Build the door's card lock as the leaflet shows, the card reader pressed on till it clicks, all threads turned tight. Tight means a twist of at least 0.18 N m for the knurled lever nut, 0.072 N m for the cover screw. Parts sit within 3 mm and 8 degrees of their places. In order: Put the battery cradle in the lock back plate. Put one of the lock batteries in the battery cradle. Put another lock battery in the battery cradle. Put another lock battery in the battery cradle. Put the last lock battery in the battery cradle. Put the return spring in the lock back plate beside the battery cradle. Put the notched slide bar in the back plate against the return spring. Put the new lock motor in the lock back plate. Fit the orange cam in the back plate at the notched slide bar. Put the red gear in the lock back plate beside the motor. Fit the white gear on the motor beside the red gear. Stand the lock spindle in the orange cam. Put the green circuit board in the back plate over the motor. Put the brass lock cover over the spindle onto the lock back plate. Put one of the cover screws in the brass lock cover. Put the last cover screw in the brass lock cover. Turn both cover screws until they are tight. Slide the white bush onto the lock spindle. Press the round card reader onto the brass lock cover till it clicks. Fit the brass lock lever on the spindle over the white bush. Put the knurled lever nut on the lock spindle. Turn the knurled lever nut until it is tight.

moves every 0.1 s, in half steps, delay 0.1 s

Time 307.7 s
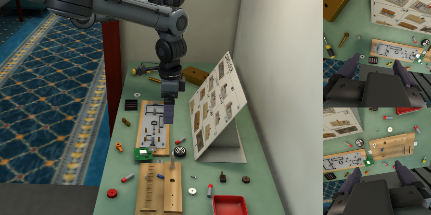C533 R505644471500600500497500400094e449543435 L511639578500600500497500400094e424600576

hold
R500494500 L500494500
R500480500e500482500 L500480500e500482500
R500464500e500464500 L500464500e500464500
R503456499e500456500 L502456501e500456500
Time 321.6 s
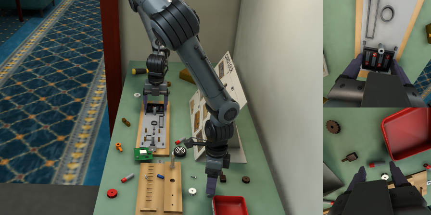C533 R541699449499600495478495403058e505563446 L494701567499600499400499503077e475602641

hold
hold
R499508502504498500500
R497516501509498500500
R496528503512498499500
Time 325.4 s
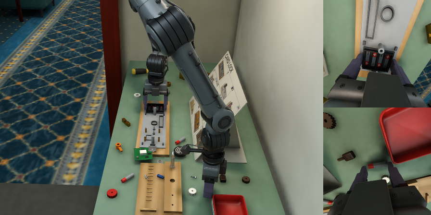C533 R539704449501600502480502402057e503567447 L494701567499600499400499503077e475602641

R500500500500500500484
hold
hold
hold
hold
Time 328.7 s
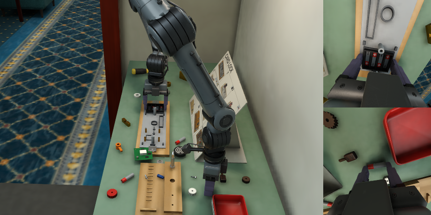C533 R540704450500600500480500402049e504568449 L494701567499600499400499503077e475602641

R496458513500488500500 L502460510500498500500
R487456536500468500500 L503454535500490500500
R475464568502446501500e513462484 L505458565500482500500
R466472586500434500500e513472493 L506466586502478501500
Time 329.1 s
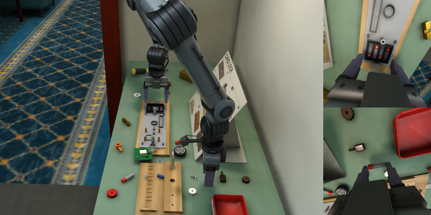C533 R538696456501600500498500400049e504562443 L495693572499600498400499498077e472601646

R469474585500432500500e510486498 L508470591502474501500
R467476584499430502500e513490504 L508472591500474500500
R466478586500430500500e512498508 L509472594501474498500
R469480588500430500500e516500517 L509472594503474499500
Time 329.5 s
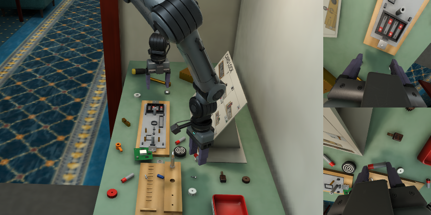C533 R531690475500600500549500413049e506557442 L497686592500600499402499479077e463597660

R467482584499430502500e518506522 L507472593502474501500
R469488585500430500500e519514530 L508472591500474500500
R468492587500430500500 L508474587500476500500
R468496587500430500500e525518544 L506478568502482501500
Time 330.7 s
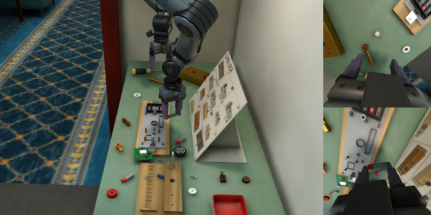C533 R510686533501600500584500554049e521567474 L500677621500600500412500453077e455583679

R466498586500430500500
R468498587500430500500
R469498585500430500500e495514585
R467504584500432500500e487516583
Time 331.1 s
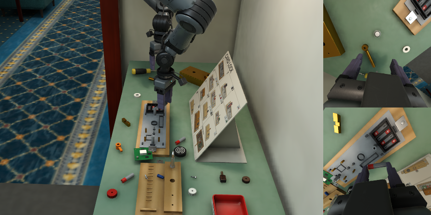C533 R504686552501600500544500590049e523570492 L500677621500600500412500453077e455583679

R469514579500436500500e481520582
R481528555500456500500e475526555
R491536527500478500500e475526528
R496526507
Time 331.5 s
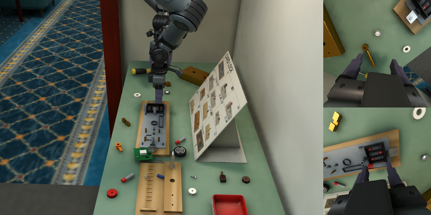C533 R498690566500600500505500600049e519575508 L500677621500600500412500453077e455583679

hold
R501500498500500500500
R501498498
R500500500
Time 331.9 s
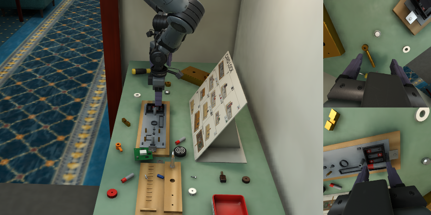C533 R498692567500600500503500600049e517577510 L500677621500600500412500453077e455583679

R501504498
R500508496500498500500
R502510496
R501510498e491510496
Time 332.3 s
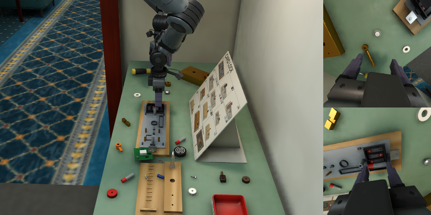C533 R498693566500600500502500600049e517577510 L500677621500600500412500453077e455583679

R500510500e487516489
R499512497e487514489
R501510498
R500510500
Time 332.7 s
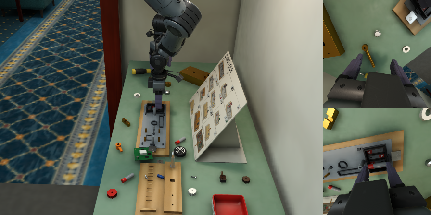C533 R498696566500600500502500600049e515580509 L500677621500600500412500453077e455583679

R499510502
R500510500
R500510500
R500514500
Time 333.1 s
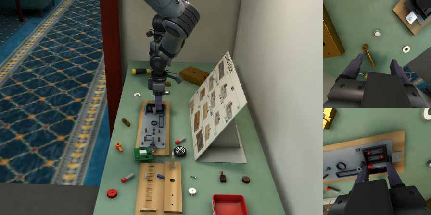C533 R498698566500600500502500600049e514581509 L500677621500600500412500453077e455583679

R500516500
R499516497
hold
R499512497
hold
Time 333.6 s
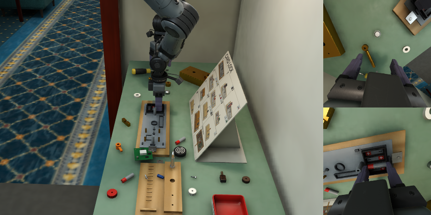C533 R498699566500600500502500600049e513581510 L500677621500600500412500453077e455583679

hold
R499506497500500500510
R498500499500500500503
hold
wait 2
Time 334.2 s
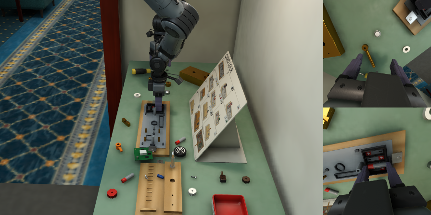C533 R498699566500600500502500600049e513581510 L500677621500600500412500453077e455583679

hold
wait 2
R501480498
R502460496500502500508
R508452484500508500500
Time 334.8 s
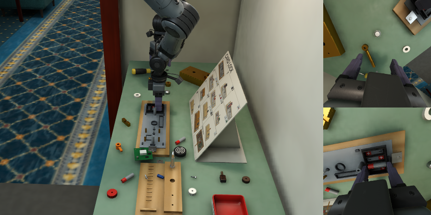C533 R498697566500600500502500600052e514581509 L500677621500600500412500453077e455583679

R512460468499514502500
R520478447499524502500
R528496431500532500500
R531506424500534500500
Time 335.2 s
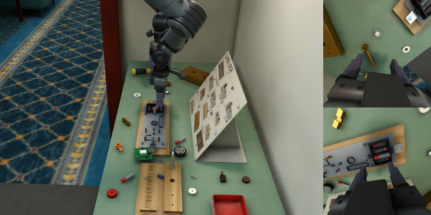C533 R502689558500600500517500599060e518577495 L500677621500600500412500453077e455583680

R531510424500534500500
R531512426500536500500
R531512424500536500500e495488435
R531512424500534500500
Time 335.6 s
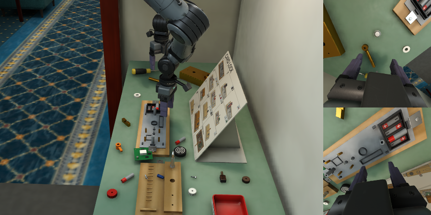C533 R507691543500600500539500592060e517576482 L500677621500600500412500453077e455583680

R531512426500534500500
R529512425500534500500
R527510428500532500500
R524508443500526500500
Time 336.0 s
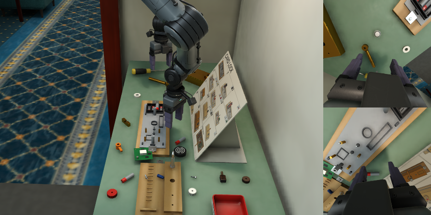C533 R514693526500600500562500578060e514573469 L500677621500600500412500453077e455583680

R517506462500518500500
R507504481500510500500
hold
hold
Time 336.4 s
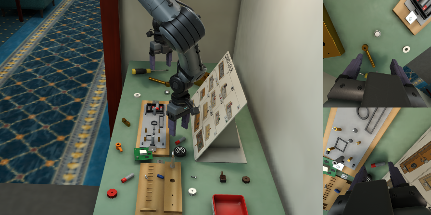C533 R517695517500600500573500568060e511572462 L500677621500600500412500453077e455583680

hold
R500500500500498500495
hold
hold
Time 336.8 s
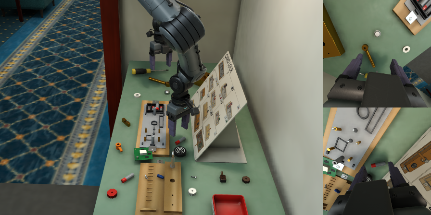C533 R517695517500600500573500569060e511572462 L500677621500600500412500453077e455583679

hold
hold
hold
R503506499
R506520496500498500500
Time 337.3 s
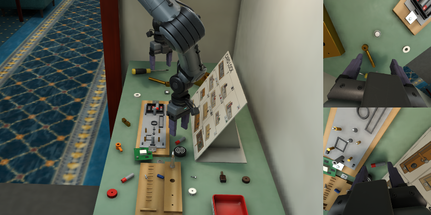C533 R517695517500600500573500569055e511572462 L500677621500600500412500453077e455583679

R506530496
R503532499500498500500
R501528498
R503524499
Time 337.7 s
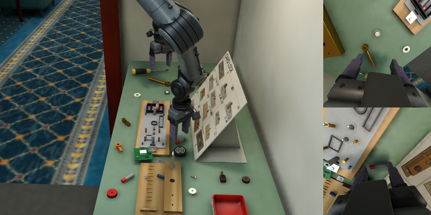C533 R519701516500600500572500570055e510576466 L500677621500600500412500453077e455583679

R500518500
hold
hold
R503500499501500498485
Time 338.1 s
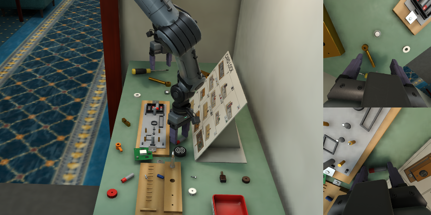C533 R519704516499600500572500570055e510577467 L500677621500600500412500453077e455583679

Re505496503
hold
hold
hold
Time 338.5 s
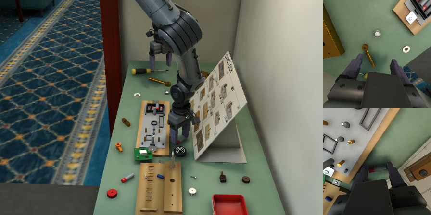C533 R519704516500600500572499570051e510576467 L500677621500600500412500453077e455583679

hold
hold
hold
R498478504500504500500
R495458511500514500500
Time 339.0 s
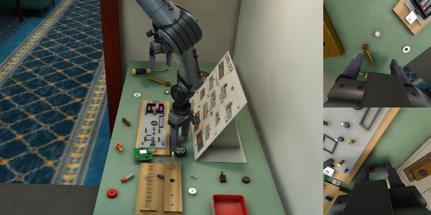C533 R519704516500600500572500570049e510576467 L500677621500600500412500453077e455583679

R492460525500536500500
R485474544499558502500
R480484553499570502500
R482486554500572500500
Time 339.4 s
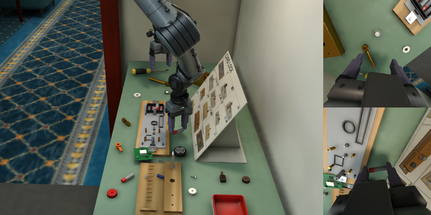C533 R516696523500600500591500542049e509576465 L500677621500600500412500453077e455583679

R483488552500572500500e480530521
R482490554500572500500
R483490556500572500500
R482492554500572500500
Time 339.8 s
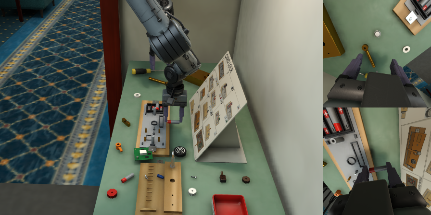C533 R513693535500600500599500489049e504583469 L500677621500600500412500453077e455583679

R483492552500572500500
R483492552500572500500
R482492554500572500500e466530537
R482494554500572500500e465530538
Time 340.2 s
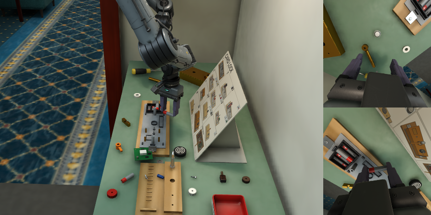C533 R509692546500600500578500438049e496591476 L500677621500600500412500453077e455583679

R482496554500570500500e461530538
R480496553500570500500e456530538
R482500554500572500500e455526540
R484506550500568500500
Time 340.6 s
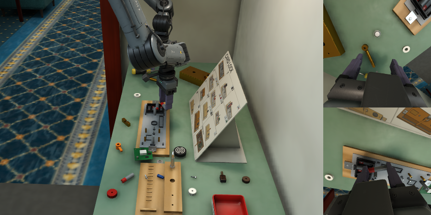C533 R505691558500600500535500406049e488598484 L500677621500600500412500453077e455583679

R487506540501554498500
R491506527499540497500
R496502513500520500500
hold
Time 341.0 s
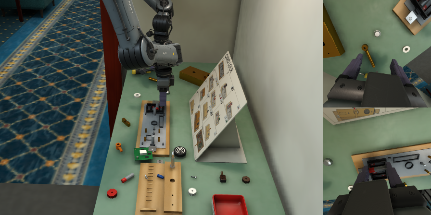C533 R502692566500600500498500400049e480602492 L500677621500600500412500453077e455583679

R500500500500500500500
hold
hold
R503504499
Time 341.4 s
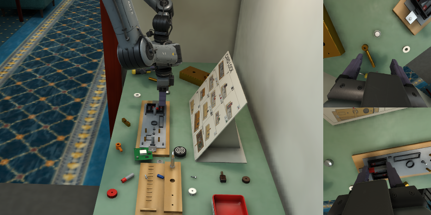C533 R502692566500600500497500400049e479602492 L500677621500600500412500453077e455583679

R501508498
R501508498
R500508500501500498500
R500510500
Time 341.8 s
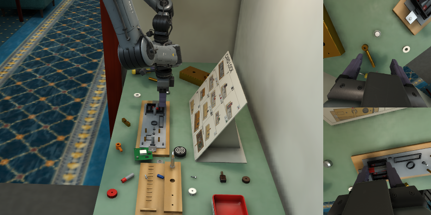C533 R503694566500600500497500400049e480602492 L500677621500600500412500453077e455583679

R500510500
R500510500
R500508500
R500508500
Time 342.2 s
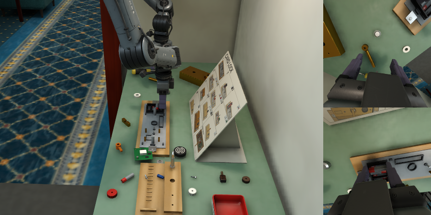C533 R503696566501600500497500400049e480601492 L500677621500600500412500453077e455583679

R500510500
R500510500
R500510500
R500512500
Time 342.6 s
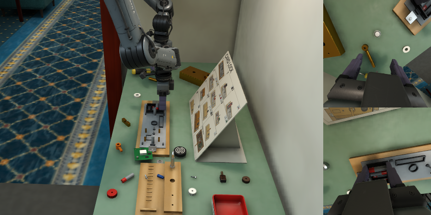C533 R503698566501600500497500400049e481601493 L500677621500600500412500453077e455583679

R498512499
R498514499
R498516499
hold
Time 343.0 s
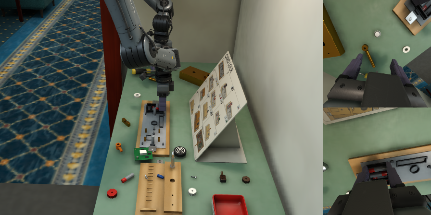C533 R503699566501600500497500400049e481601494 L500677621500600500412500453077e455583679

R498512499500502500500
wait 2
R500506500500500500510
R500502500500500500503
R500500500
hold
